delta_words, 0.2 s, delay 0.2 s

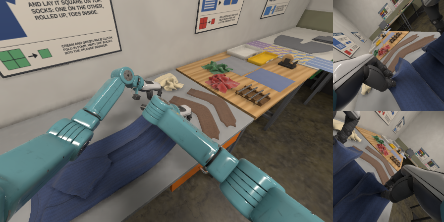R 66 451 400, 12 99 11, 74 -17 65, 3, tips 15 32 125, 21 50 126, 5 52 126. L -48 449 558, 14 98 10, -80 18 -57, 2, tips 15 -33 125, 22 -50 125, 5 -50 126. Base. Head 14 43. Camera 1398, 0 68 73, 100 0 0

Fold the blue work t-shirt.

R up 1 away 1 tipaway 0 close 3t505542479i497472484m500484491 L away 1 close 2t506457478i496527485m501514491 B500500500
